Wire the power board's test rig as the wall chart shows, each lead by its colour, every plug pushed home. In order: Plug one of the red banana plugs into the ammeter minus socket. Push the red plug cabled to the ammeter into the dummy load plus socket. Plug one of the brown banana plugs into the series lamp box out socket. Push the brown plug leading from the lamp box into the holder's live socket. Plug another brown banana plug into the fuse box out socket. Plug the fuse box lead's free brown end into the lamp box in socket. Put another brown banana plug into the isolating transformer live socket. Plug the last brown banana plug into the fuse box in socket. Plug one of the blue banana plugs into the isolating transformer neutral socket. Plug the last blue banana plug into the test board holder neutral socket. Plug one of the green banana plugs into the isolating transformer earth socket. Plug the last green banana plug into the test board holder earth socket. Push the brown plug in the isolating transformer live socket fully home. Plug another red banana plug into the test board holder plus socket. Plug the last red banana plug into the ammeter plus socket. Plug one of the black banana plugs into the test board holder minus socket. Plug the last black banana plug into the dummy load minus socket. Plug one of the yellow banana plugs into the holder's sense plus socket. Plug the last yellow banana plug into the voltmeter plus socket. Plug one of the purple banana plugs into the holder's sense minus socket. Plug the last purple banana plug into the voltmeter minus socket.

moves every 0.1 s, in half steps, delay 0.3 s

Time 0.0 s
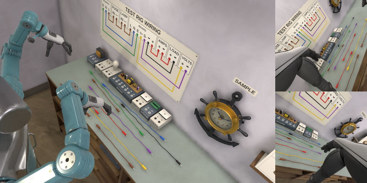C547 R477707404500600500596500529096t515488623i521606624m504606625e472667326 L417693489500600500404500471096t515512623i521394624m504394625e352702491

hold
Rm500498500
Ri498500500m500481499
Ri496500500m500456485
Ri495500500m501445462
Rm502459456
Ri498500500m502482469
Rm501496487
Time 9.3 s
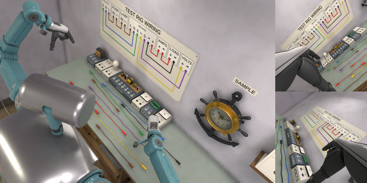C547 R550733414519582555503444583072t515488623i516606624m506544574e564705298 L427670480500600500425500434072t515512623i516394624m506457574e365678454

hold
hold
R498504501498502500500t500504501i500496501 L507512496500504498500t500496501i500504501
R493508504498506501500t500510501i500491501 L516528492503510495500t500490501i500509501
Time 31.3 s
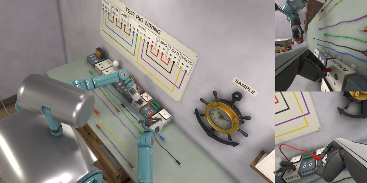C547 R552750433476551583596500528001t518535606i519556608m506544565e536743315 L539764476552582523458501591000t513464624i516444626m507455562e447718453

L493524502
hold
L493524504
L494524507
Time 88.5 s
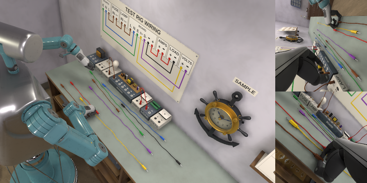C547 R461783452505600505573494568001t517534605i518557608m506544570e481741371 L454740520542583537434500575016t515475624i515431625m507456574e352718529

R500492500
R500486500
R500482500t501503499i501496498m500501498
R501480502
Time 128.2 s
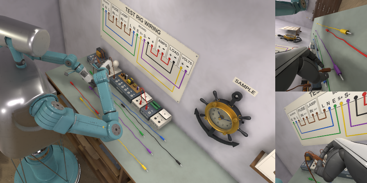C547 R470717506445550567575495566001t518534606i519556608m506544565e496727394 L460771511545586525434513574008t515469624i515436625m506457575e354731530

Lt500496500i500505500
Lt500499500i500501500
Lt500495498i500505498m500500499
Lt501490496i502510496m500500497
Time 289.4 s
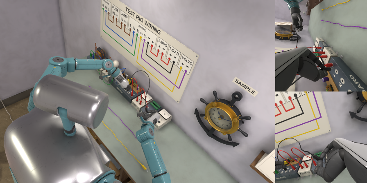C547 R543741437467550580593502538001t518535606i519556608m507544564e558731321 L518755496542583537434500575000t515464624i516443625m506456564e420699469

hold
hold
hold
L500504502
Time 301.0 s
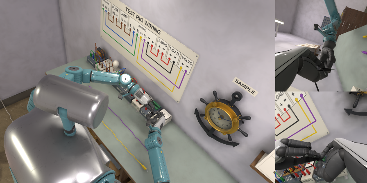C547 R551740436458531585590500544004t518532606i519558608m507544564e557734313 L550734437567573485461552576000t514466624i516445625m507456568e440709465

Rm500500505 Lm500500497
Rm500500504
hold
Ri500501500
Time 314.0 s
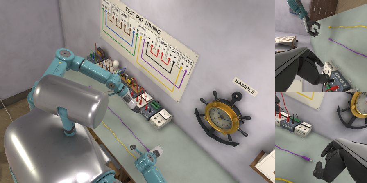C547 R551762382492596527584492553010t518530606i518564608m506544574e567718290 L527746447548582530445502583016t515475625i515431626m506456573e426687471

R487520476482494489500 L437512470499486504500
R491514485487496493500 L459508482500492502500
L480506491
R499502498
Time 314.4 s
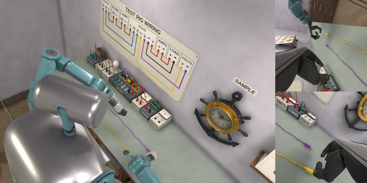C547 R548767374502600509580493560010t518530606i518564608m506544574e566720293 L508746439544583535437500578016t515475625i515431626m506456574e410689470

hold
hold
hold
L500500500500498500500
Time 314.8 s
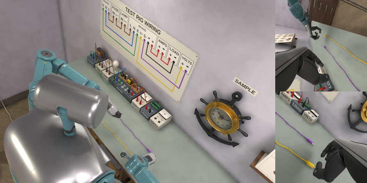C547 R547769372505600504579494561010t518530606i518564608m506544574e566721294 L503747436542583537434500575016t515475625i515431626m506456574e405690469

R500508500500498500500
R502524499500494500500
R505542497500490500500e499500485
R507550498500490500500e498500485
R504546499500492500500
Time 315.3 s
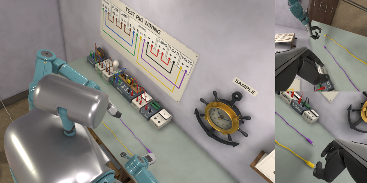C547 R547770372505600504578494562010t518530606i518564608m506544574e566721294 L503747436542583537434500575016t515475625i515431626m506456574e405690469

R502534499500494500500
R500524500
R500516500
R500510500
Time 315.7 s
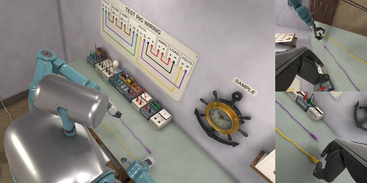C547 R548779372505600504574494567010t518530606i518564608m506544574e565722291 L503747436542583537434500575016t515475625i515431626m506456574e405690469

hold
hold
Rt500499501
hold
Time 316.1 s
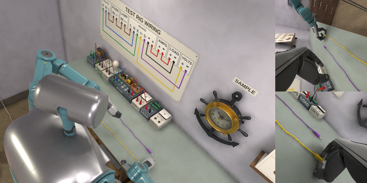C547 R548783372505600504573494568009t517530606i518564608m506544574e564723290 L503747436542583537434500575016t515475625i515431626m506456574e405690469

Rt500504501i500495500
hold
Ri500495500
Ri501495500
Rt501502500i501495500
Ri500499500
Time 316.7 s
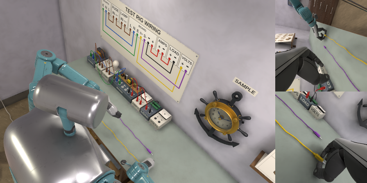C547 R547783372504600504573494568006t517532606i518561608m506544574e564723290 L502747436542583537434500575016t515475625i515431626m506456574e405690469

Rt500500499i500499499m500500499
Rt500502499i500498498m500500497
hold
Rt500503500i500496499m500500497
Rm500500497
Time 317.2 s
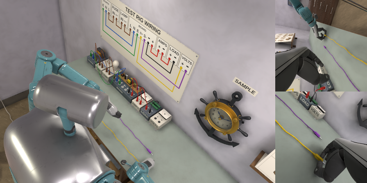C547 R548783372504600504573494568003t517533605i518558608m506544574e564723290 L503747436542583537434500575016t515475625i515431626m506456574e405690469

Rm500500497
Rm500500497
R500502500
R500500500i501497498m500500497
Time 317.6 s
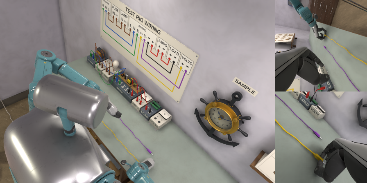C547 R548783372504600504573494568002t517534606i518557608m507544570e564723290 L503747436542583537434500575016t515475625i515431626m506456574e405690469

R500494500
R500488500
R502482500t500503498i500496498m500501498
R500480500
R499470506501500502500
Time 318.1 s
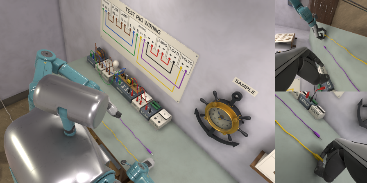C547 R547782372504600504573494568002t517534606i519557608m507544566e564723290 L503747436542583537434500575016t515475625i515431626m506456574e405690469

R497458512504498507500
R495440521507496514500e517472504
R493422529510496519500e523464508
R491410537511496521500e522460510
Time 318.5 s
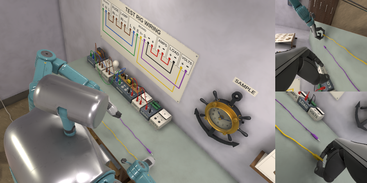C547 R547778372504600505573494568002t517534606i519557607m507545564e565721290 L503747436542583537434500575016t515475625i515431626m506456574e405690469

R490406541513494524500e520460511
R490402541515494524500e519460513
R488402540514494526500t501503499i501496499e519462515
R488402542514492526500e517462516
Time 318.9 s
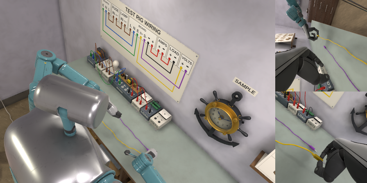C547 R546762378491599511572498569002t517534606i519557607m507545564e569715292 L503747436542583537434500575016t515475625i515431626m506456574e405690469

R490404543514492526500e512466519
R490404541515494524500e511468521
R488404540514494526500e510470525
R488404542512494526500e509472529
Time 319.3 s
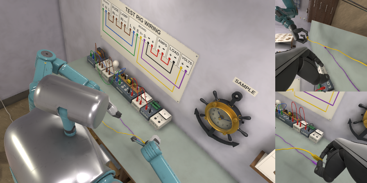C547 R542741387473594520568504573001t518534606i519556608m507545564e573706295 L503747436542583537434500575016t515475625i515431626m506456574e405690469

R490404543514494526500
R490406543515494524500
R487408544513498522500
R486408550512502519500
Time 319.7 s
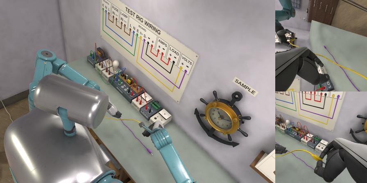C547 R539720396455585528563509577001t518534606i519556608m507545564e575700301 L503747436542583537434500575016t515475625i515431626m506456574e405690469

R483410553510506519500
R480412555510510517500
R480414555509514515500
R480414557509514515500e491454562
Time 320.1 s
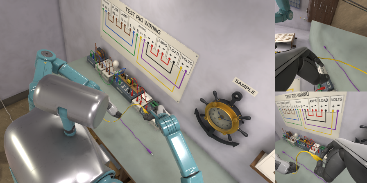C547 R536700406442574534560511579001t518534606i519556608m507545564e576695310 L503747436542583537434500575016t515475625i515431626m506456574e405690469

R479414559509514515500
R479414559509514515500
R480414557509514513500
R481416553509514513500
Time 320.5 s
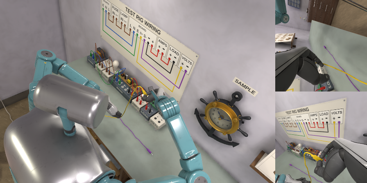C547 R532680419437564544565514574001t518534606i519556608m507545564e575687324 L503747436542583537434500575016t515475625i515431626m506456574e405690469

R483420551507514512500
R486428542506510510500
R489438528504508507500
R494450515
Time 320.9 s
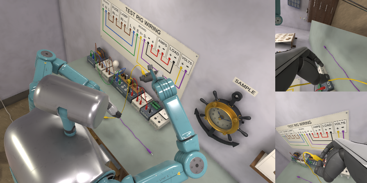C547 R528662431436555553571516569001t518534606i519556608m507545564e570676337 L503747436542583537434500575016t515475625i515431626m506456574e405690469

R499462506503502503500
R500474500
R500482498
R500488500
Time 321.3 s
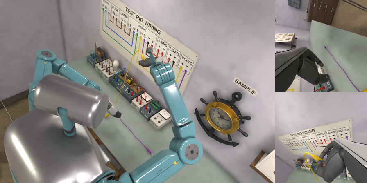C547 R525648438436550558574519565001t518534606i519556608m507545564e564668345 L503747436542583537434500575016t515475625i515431626m506456574e405690469

R500492500
hold
hold
hold
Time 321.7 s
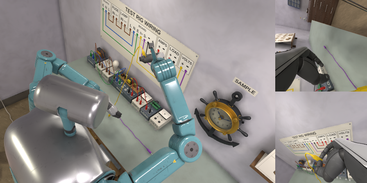C547 R525644438436549559574519565001t518534606i519556608m507545564e563665345 L503747436542583537434500575016t515475625i515431626m506456574e405690469

hold
hold
hold
hold
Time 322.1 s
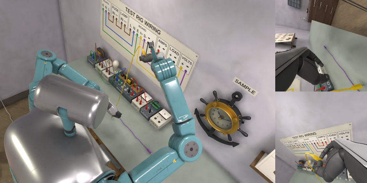C547 R525643438436549559574518565001t518534606i519556608m507545564e563665345 L503747436542583537434500575016t515475625i515431626m506456574e405690469

hold
hold
hold
hold
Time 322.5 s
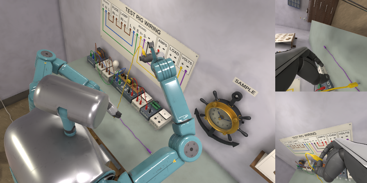C547 R525643438436549559574518565001t518534606i519556608m507545564e563665345 L503747436542583537434500575016t515475625i515431626m506456574e405690469

hold
hold
hold
hold
